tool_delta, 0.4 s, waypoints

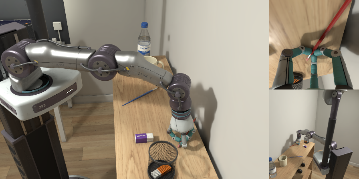R 166 628 566, 15 99 -4, 84 -15 -51, 5, tips 0 -13 110, 5 3 111, -6 4 112. Camera 1679, 0 58 81, 100 0 0

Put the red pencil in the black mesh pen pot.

R500502494500500500495t500505498i496498496m505497495
